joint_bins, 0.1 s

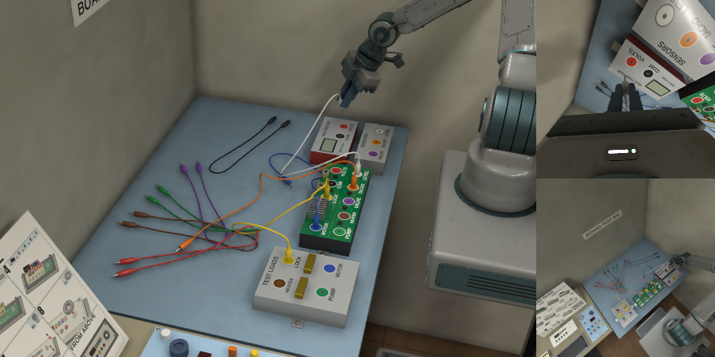R joints 93 58 54 108 121 -28 133, 430 -401 122, 38 -1 -93, -57 78 -25, 11. Torso joints 607. Base. Camera 215 1172 1008, 21 -78 -58, -96 -26 1

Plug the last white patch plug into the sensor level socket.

140 131 133 131 136 129 126 1 128 128 128 128
